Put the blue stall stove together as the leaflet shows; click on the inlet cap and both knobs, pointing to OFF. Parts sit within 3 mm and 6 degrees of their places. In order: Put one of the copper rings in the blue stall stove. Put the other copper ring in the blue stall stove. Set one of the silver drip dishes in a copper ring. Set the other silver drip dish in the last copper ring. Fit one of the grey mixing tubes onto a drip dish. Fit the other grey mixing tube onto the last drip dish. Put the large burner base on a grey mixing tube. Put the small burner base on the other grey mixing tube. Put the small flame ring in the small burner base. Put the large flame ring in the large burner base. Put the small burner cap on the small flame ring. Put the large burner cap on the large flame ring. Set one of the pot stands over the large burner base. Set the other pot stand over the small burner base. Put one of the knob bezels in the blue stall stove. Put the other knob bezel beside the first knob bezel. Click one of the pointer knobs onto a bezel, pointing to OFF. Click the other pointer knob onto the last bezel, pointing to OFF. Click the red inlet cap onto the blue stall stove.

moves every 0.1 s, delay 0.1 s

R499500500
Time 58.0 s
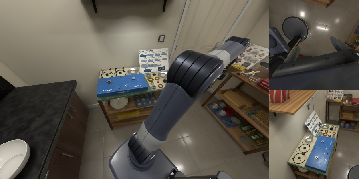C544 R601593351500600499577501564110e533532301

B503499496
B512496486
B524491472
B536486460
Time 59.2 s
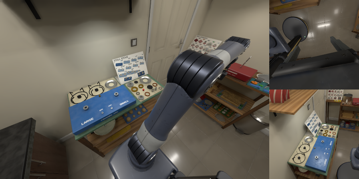C545 R601593351500600499577501564110e533532301

B531488463
B521493476
hold
hold
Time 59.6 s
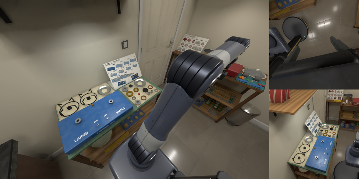C545 R601593351500600499577501564110e533532300

hold
hold
hold
hold
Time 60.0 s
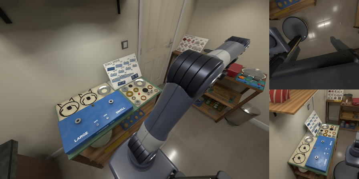C544 R601593351500600499577501564110e533532301

hold
R495505507500502500460
R489511516501505500460
R481519527501509501461
R476525536502512501500
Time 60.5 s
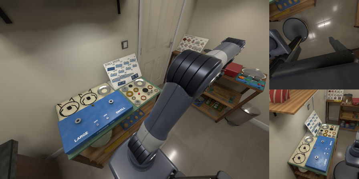C544 R598597356499600500580500560093e532532303

R473529541502514501500
R471530542503515501500
R471530543503515501500
R470530544503515502500
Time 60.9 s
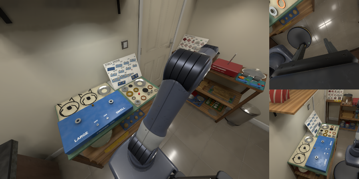C544 R586610374498600503591500542068e532535311

R471531544503515501500
R472530543503515501500
R471530544503514501500
R472530544503514500500
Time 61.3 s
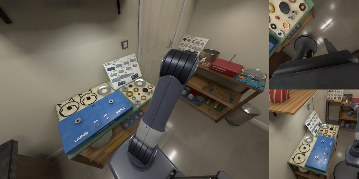C545 R573623393498600507598501520068e531540322

R472531544503515500500
R472530543503515500500
R471531544503515500500
R473529543504515500500
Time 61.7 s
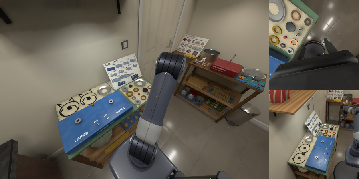C545 R561637412500599511600500498068e529548336

R472530544504515500500
R472530543503515500500
R474529541503514499500
R476526538503513499500
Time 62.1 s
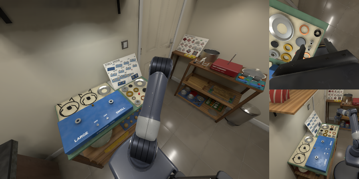C545 R549651431504599514597500475068e525560350

R482519528502510500500
R489512518502506500500
R495505508
hold
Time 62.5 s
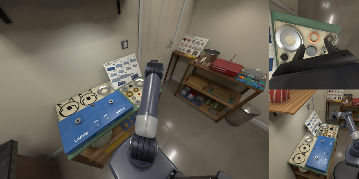C545 R542659442506599516593500463068e522568356

hold
hold
hold
hold
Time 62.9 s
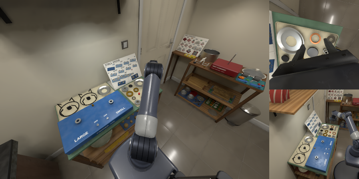C545 R542659443506598516593500463068e522568356

R500498498
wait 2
R500499499
hold
R500501499
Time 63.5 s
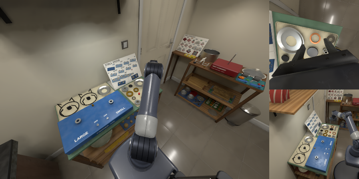C545 R542658442506598516593500463068e522568356

R500511499497500501500
R501523499494501502500
R501536500491501503500
R501542500490500504500
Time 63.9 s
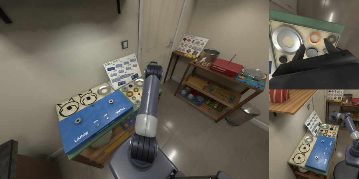C545 R542668443504600508593500462068e524577361

R501538500492500503500
R501527500496500502500
R500514499
R500503499500500500500
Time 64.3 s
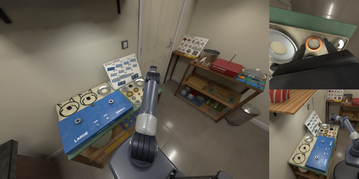C545 R543681442500600500593500462068e526590366

hold
R499499499
R499499499500500500478
hold
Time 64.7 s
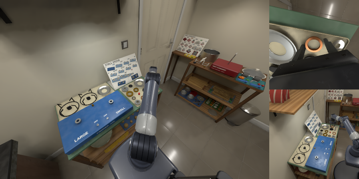C545 R543681443500600500593500462062e525590366

hold
hold
R500497499
R499489498
R495480496500498500500
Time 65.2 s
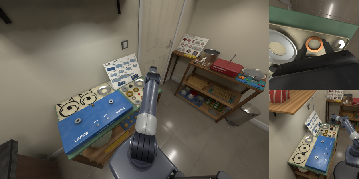C545 R543680442500600499593500462057e525589365

R484475489500495500500
R473475480500492500500
R461479472500489500500
R453484467500487500500
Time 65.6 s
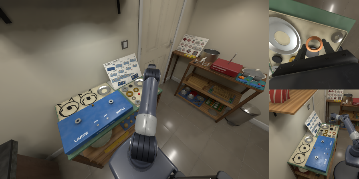C545 R534670437500600500596500471056e519573360

R450487465500486500500
R449487463500485500500
R450488464499485500500
R450488465499485500500
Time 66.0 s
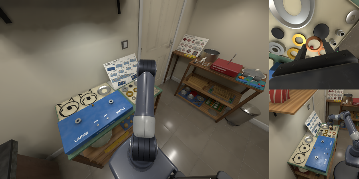C545 R512665422501600500600499492056e508557350

R449488464499485501500
R450488465500485501500
R449488465500485500500
R450488464499486500500
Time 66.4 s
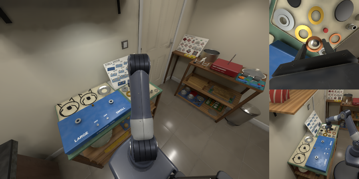C545 R490660407501600500599499515056e498548339

R449487464499485500500
R450487465500485501500
R449489464500485501500
R451491465499485500500
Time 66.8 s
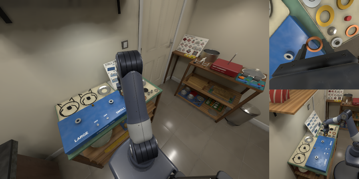C545 R468655391501600501593499537056e489541328

R454498468499486500500
R458504471499488501500
R469508478500491501500
R480508486500494501500
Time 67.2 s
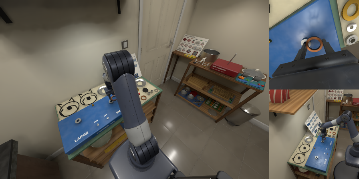C544 R449655378501600500584499555056e481540323

R491505493
R498501498
R501499500500500500500
hold
